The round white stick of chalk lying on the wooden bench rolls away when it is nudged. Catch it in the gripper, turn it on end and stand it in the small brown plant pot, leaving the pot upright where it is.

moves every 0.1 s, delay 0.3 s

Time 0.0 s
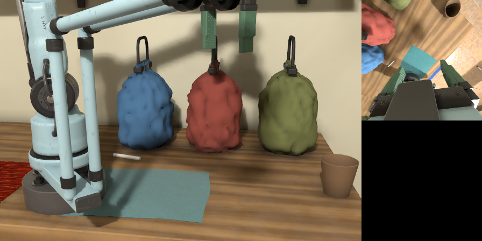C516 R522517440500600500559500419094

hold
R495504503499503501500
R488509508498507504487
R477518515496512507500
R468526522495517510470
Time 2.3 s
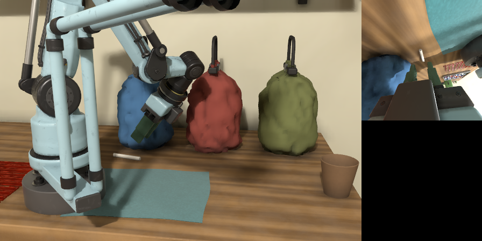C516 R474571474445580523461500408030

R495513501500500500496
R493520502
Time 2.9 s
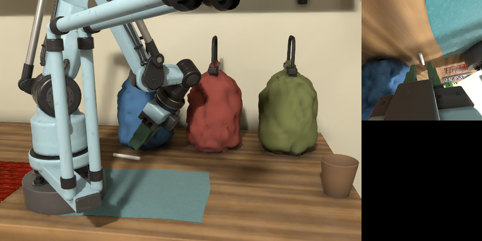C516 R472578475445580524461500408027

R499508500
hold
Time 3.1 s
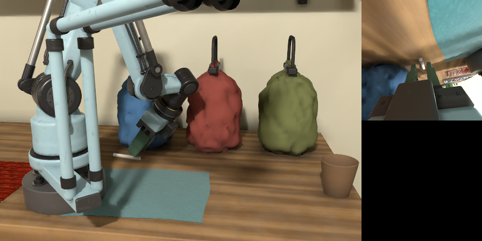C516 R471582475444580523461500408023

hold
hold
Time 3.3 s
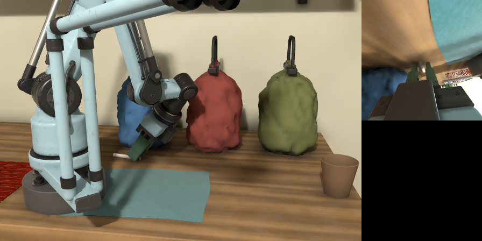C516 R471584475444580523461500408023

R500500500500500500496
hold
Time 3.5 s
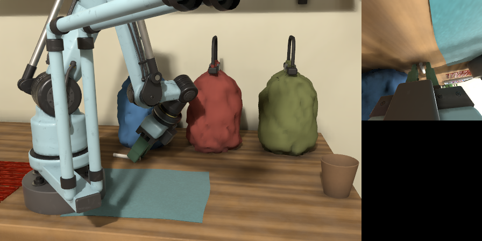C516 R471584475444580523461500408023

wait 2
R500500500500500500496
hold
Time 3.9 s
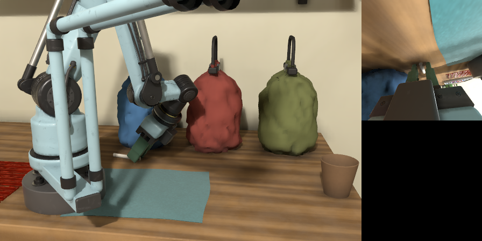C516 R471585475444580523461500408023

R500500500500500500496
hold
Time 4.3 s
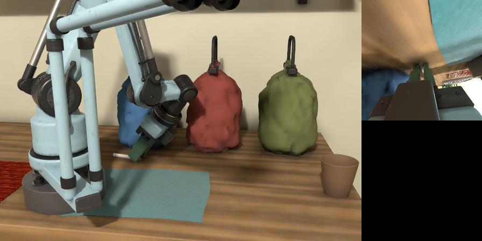C516 R471585475444580523461500408011

hold
hold
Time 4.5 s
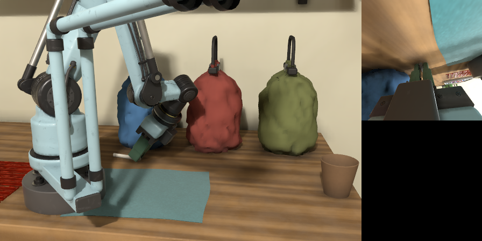C516 R471585475444580523461500408009

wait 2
R501491499499500498500
R503482498498501496500
R508472496496501492500
R513469494495501488500
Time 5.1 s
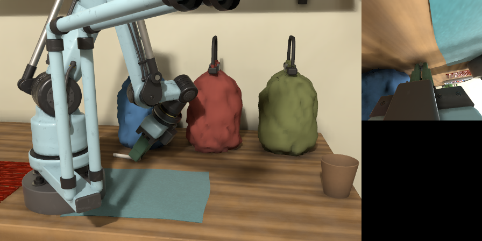C516 R471584475445580523461500408009

R520465490493501484500
R530463485491501480500
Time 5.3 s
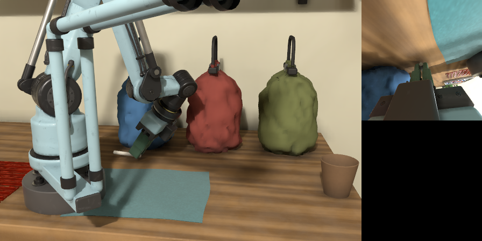C516 R471581475446581522461500408009

R539461481490501477500
R549462477490501476500
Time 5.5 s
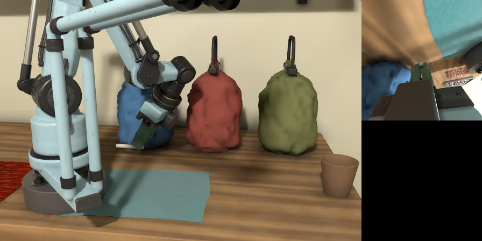C516 R474575474453586520460500408009

R557465473489502476500
R562470470489502476500
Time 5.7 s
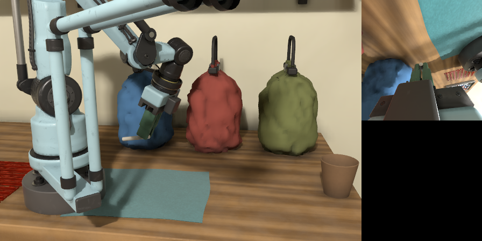C516 R481566470468594514460499409009

R565474469489501477500
R567479469489501477500
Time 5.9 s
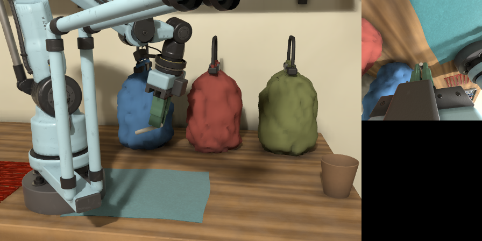C516 R491559466483598508459500409009

R569482468489501477500
R569486468489502478500
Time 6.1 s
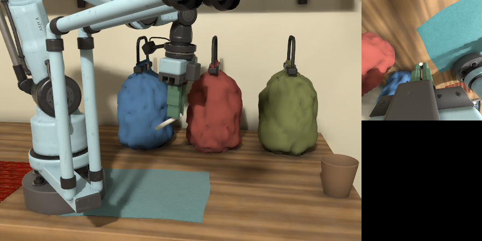C516 R502553460499600501458500409009

R569490468489502478500
R570494468489502479500
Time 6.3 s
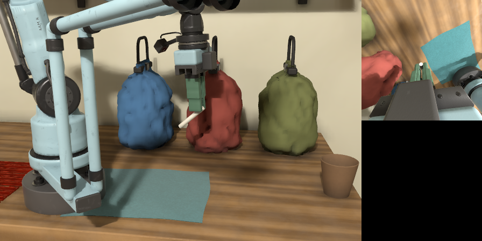C516 R512550456510599495457500410009

R569497469489501480500
R569500469489501480500
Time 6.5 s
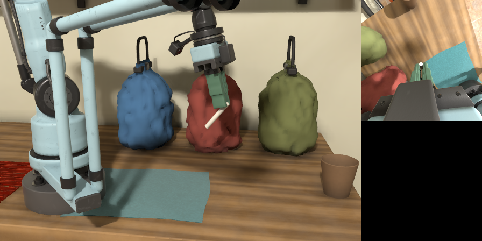C516 R529546448527595487456500410009

R567504469490501480500
R561507472491501483500
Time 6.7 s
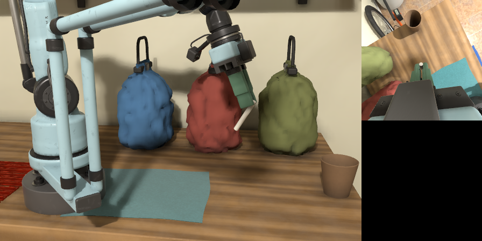C516 R542545442540590480455500411009

R552508476493501486500
R539508483494500489500
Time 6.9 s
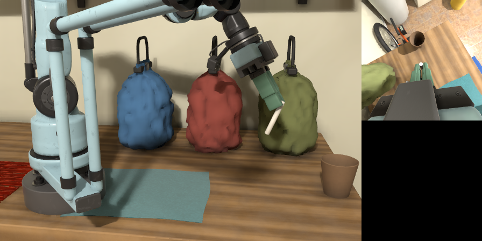C516 R555545436551582473454500411009

R528507487496500492500
R515505494
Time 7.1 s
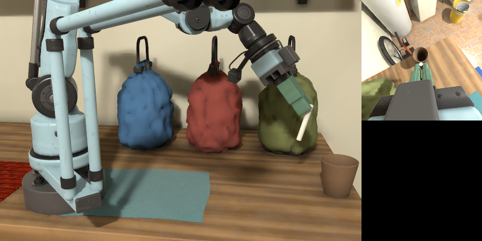C516 R567547431559574469454500411009

R506502497
hold
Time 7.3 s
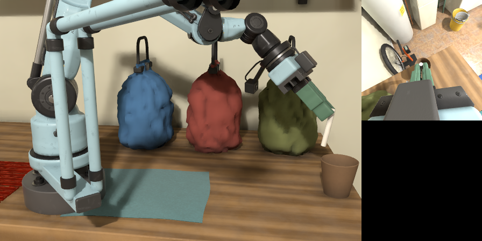C516 R574548428564569466454500411009

hold
R501502500
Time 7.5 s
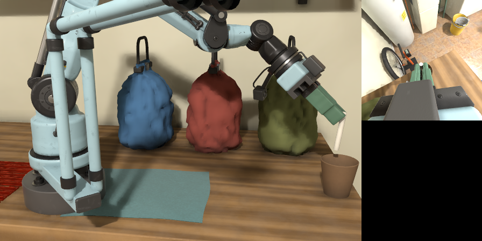C516 R576549427565567466454500411009

R505508498
R509515497
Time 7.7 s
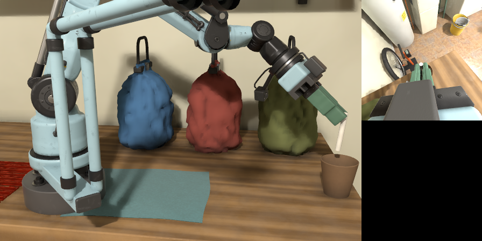C516 R576549427565567466454500411009

R510526496
R507534497
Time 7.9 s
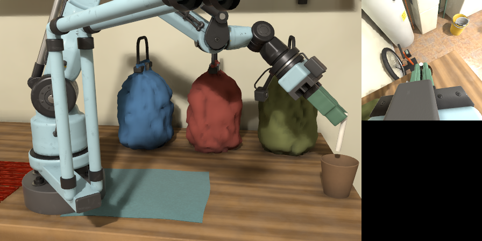C516 R577550427565567466454500411009

R504537498
R502533499
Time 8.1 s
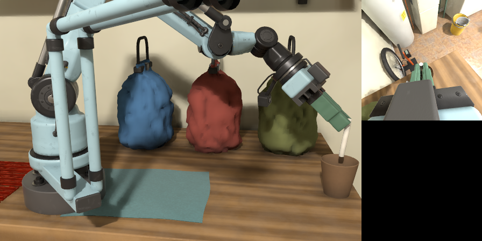C516 R579553426565567466453500411009

R501526500
R500519500
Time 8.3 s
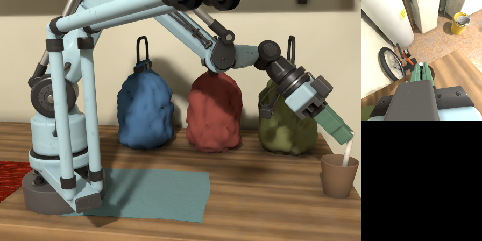C516 R580560426566567466454500411009

R500512500
R500507500
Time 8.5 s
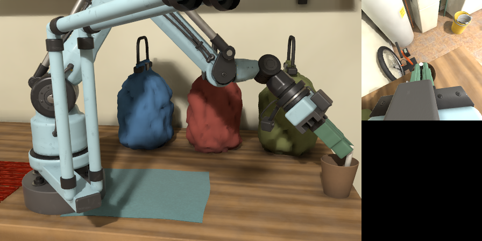C516 R580567426566567466454500411009

hold
hold
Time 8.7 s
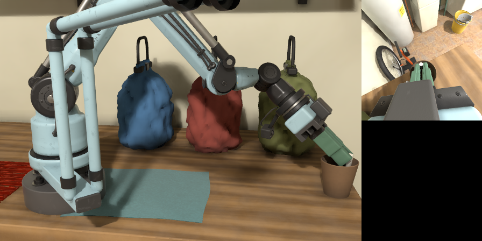C516 R580569426566567466454500411009

R500501500500500500508
hold
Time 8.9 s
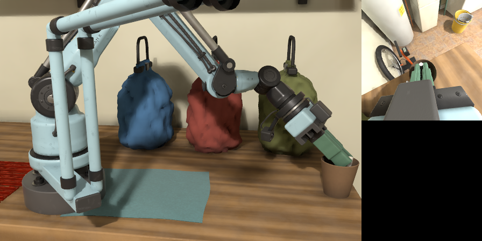C516 R581570426566567466454500411009

hold
hold
R500500500
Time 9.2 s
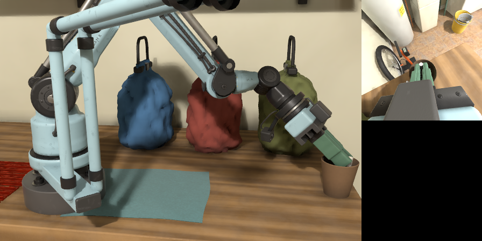C516 R581570426566567466454500411009

R498495501
R496489502
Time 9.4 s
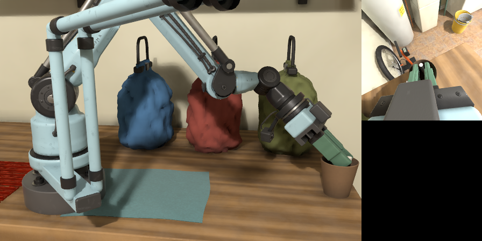C516 R581571426566567466454500411017

R494481503
R492474504500500500529
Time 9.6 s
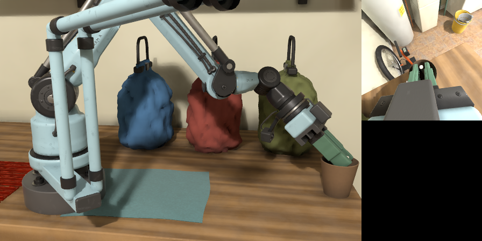C516 R580570426566567466454500411017

R489466506
R486462508500500500540
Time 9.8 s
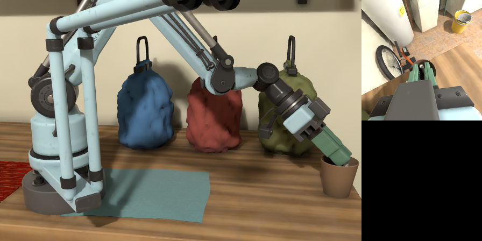C516 R580568426566567466454500411017

R487466508500500500540
R489473506500500500530
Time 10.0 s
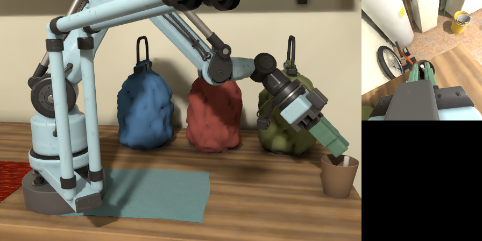C516 R577561427565567466454500411017

R494485503
R497494501
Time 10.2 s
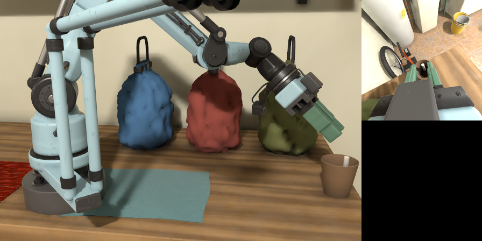C516 R574553429565567466454500411044

R500499500
hold
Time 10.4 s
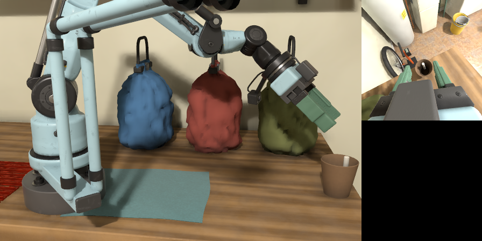C516 R573550430565568466454500411060

hold
hold
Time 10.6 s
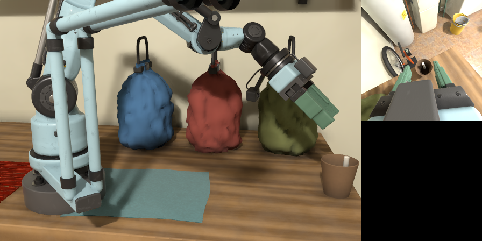C516 R573549430565567466454500411060

hold
hold
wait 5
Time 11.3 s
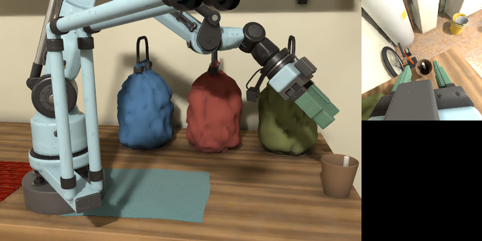C516 R573549430565567466454500411060

hold
hold
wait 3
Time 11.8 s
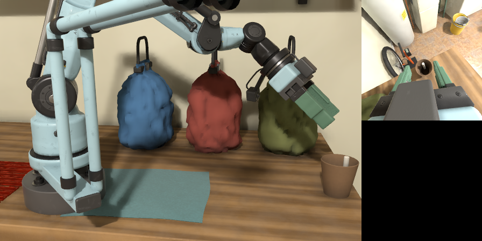C516 R573549430565567466454500411060

hold
